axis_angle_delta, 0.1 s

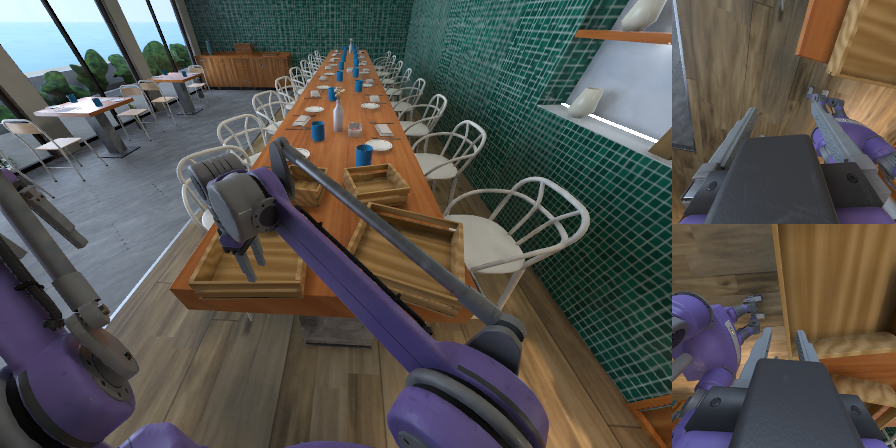R 343 205 138, 0 0 -100, 99 -16 0, 36. L 278 526 271, 0 0 -100, 34 -94 0, 80. Camera 40 4 566, 74 4 -67, 5 -100 0

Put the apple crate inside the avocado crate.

right position: 0.1 2.8 -1.5; rotation: 0.00 0.00 1.00 7.5
left position: 0.0 0.0 0.0
